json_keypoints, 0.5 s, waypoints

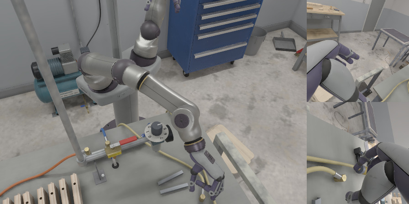R 795 -342 981, 19 -50 -84, 96 27 6, 27, tips 17 17 137, 26 85 139, 6 36 99, -11 30 88. L 253 42 1262, 55 -52 -66, -68 -74 2, 106, tips 17 12 136, 28 -115 137, 5 -116 138, -18 -116 134. Camera 891 -684 1754, -46 49 -74, 72 69 2
{"right": {"points": [772.1, -281.2, 1082.6, 772.3, -347.9, 980.1, 817.5, -335.3, 982.8], "thumb": [16.7, 17.1, 137.0], "index": [25.5, 85.2, 138.6], "middle": [5.5, 36.1, 98.8], "ring": [-10.9, 30.5, 88.1]}, "left": {"points": [187.5, 104.3, 1340.7, 210.8, -4.3, 1263.1, 295.7, 88.3, 1260.8], "thumb": [16.5, 12.1, 135.8], "index": [28.4, -114.9, 137.3], "middle": [5.5, -115.6, 137.8], "ring": [-17.6, -116.1, 133.8]}}

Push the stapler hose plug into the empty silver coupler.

{"right": {"points": [778.1, -278.5, 1057.9, 783.7, -342.9, 955.6, 814.1, -334.2, 956.7], "thumb": [16.7, 28.1, 137.0], "index": [25.3, 75.4, 138.6], "middle": [5.5, 36.2, 99.1], "ring": [-10.9, 30.5, 87.7]}, "left": {"points": [187.5, 104.2, 1340.6, 210.9, -4.3, 1263.1, 295.7, 88.3, 1260.8]}}
